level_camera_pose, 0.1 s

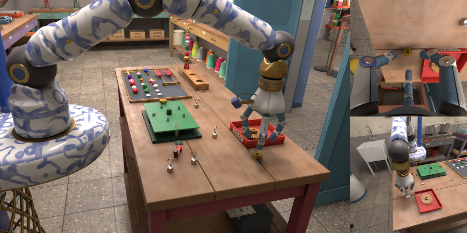R 244 384 665, -1 100 1, 27 -1 96, 55, tips 0 -35 147, 31 18 147, -31 18 147. Base. Camera 1300, 1 44 90, 100 -2 0
R561596416499600501527499596055t500500500i500500500m500500500 B500500500

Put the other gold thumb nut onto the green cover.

R561597417500600501526499597055t500500501
